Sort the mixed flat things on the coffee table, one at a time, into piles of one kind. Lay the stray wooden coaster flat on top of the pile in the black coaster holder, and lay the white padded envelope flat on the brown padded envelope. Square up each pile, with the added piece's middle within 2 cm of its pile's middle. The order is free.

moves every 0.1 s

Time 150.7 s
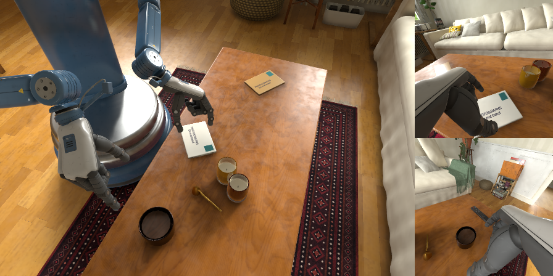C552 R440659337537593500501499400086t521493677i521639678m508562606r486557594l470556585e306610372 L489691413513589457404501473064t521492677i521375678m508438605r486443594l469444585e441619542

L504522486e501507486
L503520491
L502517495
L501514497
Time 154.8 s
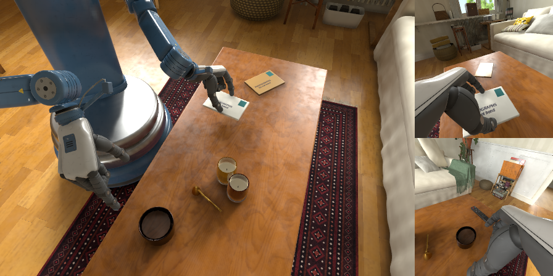C552 R440659337537593500501499400086t521493677i521639678m508562606r486557594l470556585e306610372 L520685443541589480455501411054t522484677i522382678m509436589r486439580l469441572e430625526

L524501525501475500500
L525502526501475500500
L525502525501476500500
L526502525501476500500e507506471
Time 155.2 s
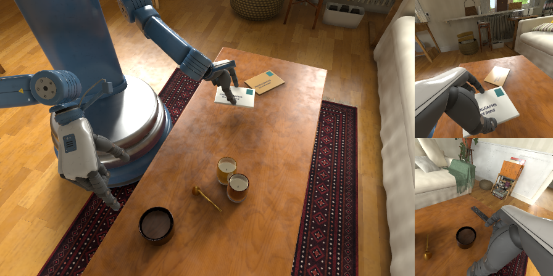C552 R440659337537593500501499400086t521493677i521639678m508562606r486557594l470556585e306610372 L529684454545589494487500401054t522484677i522382678m509436589r486439580l469441572e430628515

L526503526502476500500e512506472
L527503527501475500500e515505472
L528504528501475501500e517504473
L529504528501476500500e520503474
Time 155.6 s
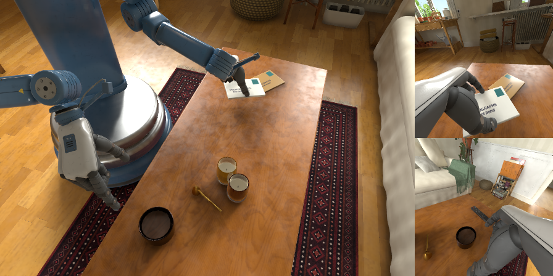C552 R440659337537593500501499400086t521493677i521639678m508562606r486557594l470556585e306610372 L540685466544589510521500402054t522484677i522382678m509436589r486439580l469441572e437630503

L529505527501478500500e522502478
L527506526501481500500
L524505524501484501500
L520505520500487501500
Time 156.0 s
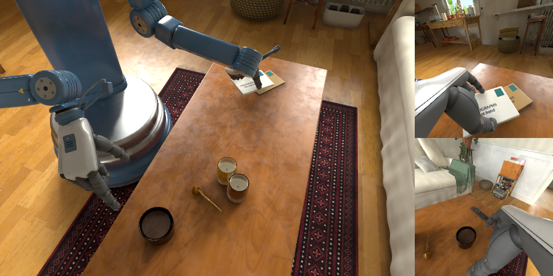C552 R440659337537593500501499400086t521493677i521639678m508562606r486557594l470556585e306610372 L550686478540589522546501411054t522484677i522382678m509436589r486439580l469441572e447630495

L515504515500490500500
L511503511501493500500e503499491
L507502505
hold
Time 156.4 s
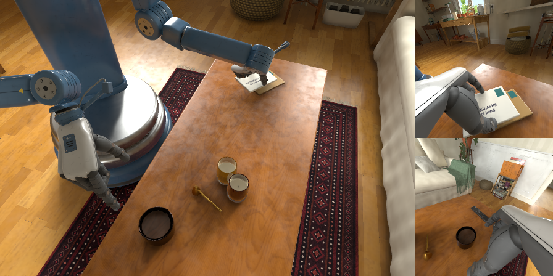C552 R440659337537593500501499400086t521493677i521639678m508562606r486557594l470556585e306610372 L554687483537589526555501417054t522484677i522382678m509436589r486439580l469441572e452630490

hold
hold
L508504505
L517507511
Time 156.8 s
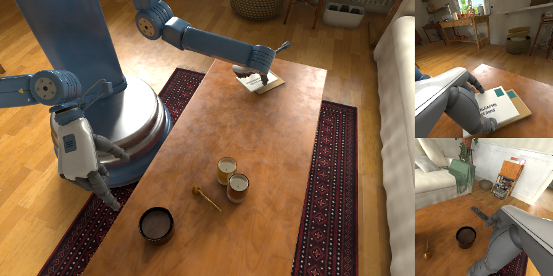C552 R440659337537593500501499400086t521493677i521639678m508562606r486557594l470556585e306610372 L556688484537589526555502417054t522484677i522382678m509436589r486439580l469441572e452630490

L525511516
L526516515
L522518513
L515518510
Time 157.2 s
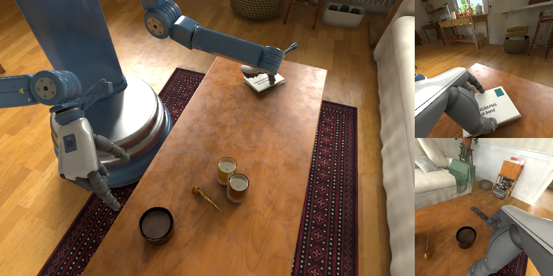C552 R440659337537593500501499400086t521493677i521639678m508562606r486557594l470556585e306610372 L565693490537589526555502417054t522484677i522382678m509436589r486439580l469441572e460629491

L508516505500500499500
L505513502
L502510500
L501508500
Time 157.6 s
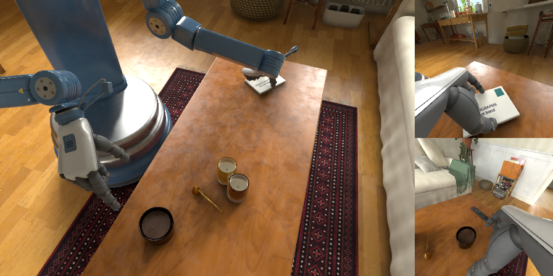C552 R440659337537593500501499400086t521493677i521639678m508562606r486557594l470556585e305610372 L567697491538589526556501417054t522484677i522382678m509436589r486439580l469441572e462628490

hold
L500505500500500501500
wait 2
L500504500t499488499i500512500m500500501l500500501
L500503500t498503501i499498502m500501507r500502505l501501502
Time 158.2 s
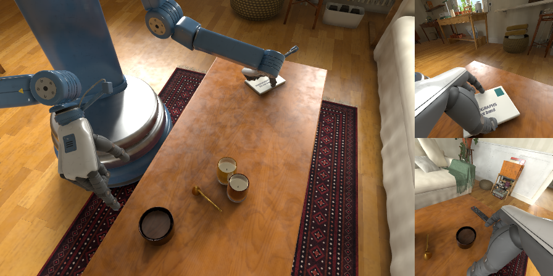C552 R440659337537593500501499400086t521493677i521639678m508562606r486557594l470556585e306610372 L567697491538589526556501417054t523484677i522382679m509436590r486439580l469441573e461628490

L500502500t498518501i499484501m500502512r500505508l501502506
L500502500t499521500i500477499m500499510r500502507l501502506
L500502500t498524498i500477497m500500508r500501504
L501499500t499512498i500491498m500500505r500500503l500501502e496501506
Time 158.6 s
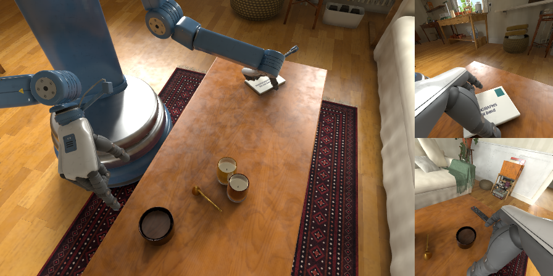C552 R440659337537593500501499400086t521493677i521639678m508562606r486557594l470556585e306610372 L567697491537589526556501417091t521509677i521356678m509437603r486442588l469443579e461628490

L500494499t500504499i500499500r500500503l500500502e495501507
L498490500r500500503l500500502
L493483499r500500503l500500502
L489474500t500499500r500500503l500500502
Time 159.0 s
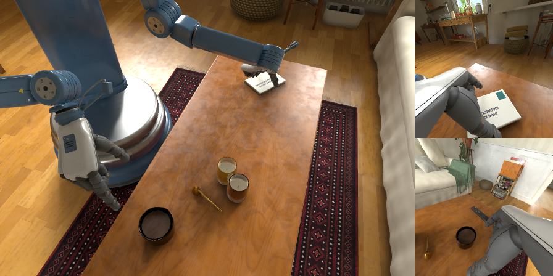C552 R440659337537593500501499400086t521493677i521639678m508562606r486557594l470556585e306610372 L565691491537589526555501417091t521510676i521358678m509438605r486443592l469443582e460629492

L482464499r500500502l501500502
L476458499e470504503
L469457499l501501501e457505485
L465461500e449503471
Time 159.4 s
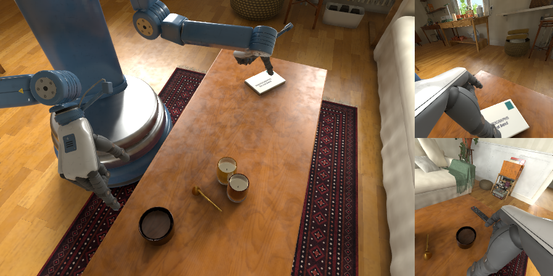C552 R440659337537593500501499400086t521493677i521639678m508562606r486557594l470556585e306610372 L554673491537589525555500416090t521509676i521358678m509438605r486443594l470444584e449630492

L463469500l500501501e449501470
L466478500e455499479
L473488500e465498488
L480495499
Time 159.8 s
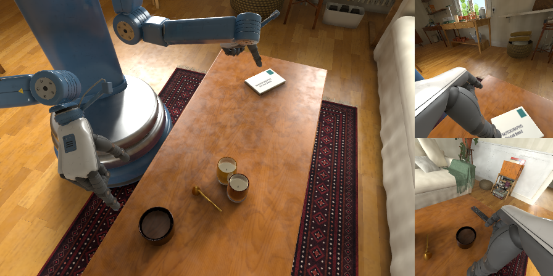C552 R440659337537593500501499400086t521493677i521639678m508562606r486557594l470556585e306610372 L541664491538589525555500416090t521509676i521358678m509438605r486443594l469445584e433630482

L489500500
L497502500
hold
hold
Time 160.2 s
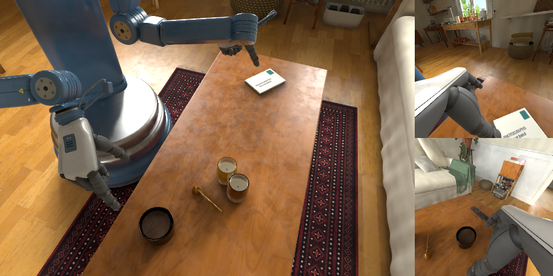C552 R440659337537593500501499400086t521493677i521639678m508562606r486557594l470556585e306610372 L539664491537589526555501417090t521509676i521358678m509438605r486443594l469445584e430630482

hold
hold
hold
hold
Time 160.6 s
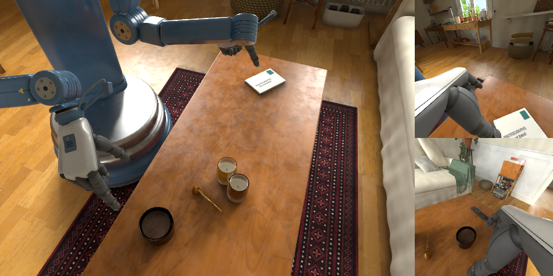C552 R440659337537593500501499400086t521493677i521639678m508562606r486557594l470556585e306610372 L539664491537589526556501417090t521509676i521358678m509438605r486443594l469445584e430630482

hold
hold
hold
hold
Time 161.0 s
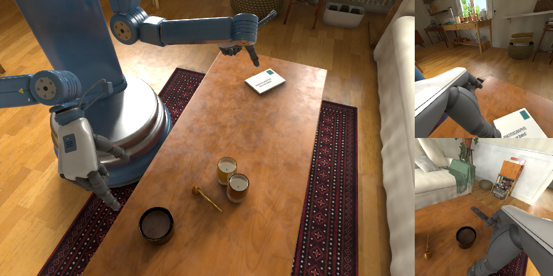C552 R440659337537593500501499400086t521493677i521639678m508562606r486557594l470556585e306610372 L539664491537589526556501417090t521509676i521358678m509438605r486443594l469445584e430630482

done
